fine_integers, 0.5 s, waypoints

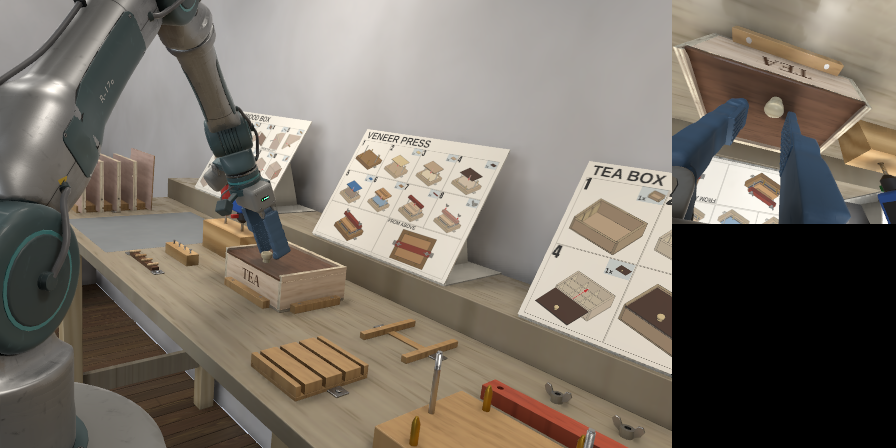R 710 -114 94, 29 -29 -91, 71 70 1, 45. Base. Camera -380 -326 398, 97 7 -22, 9 -99 9
70958,-11383,9427,10626,25277,-2186,4467,0,0,0

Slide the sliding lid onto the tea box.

68480,-8822,17192,10627,25284,-2181,6967,1,17,2
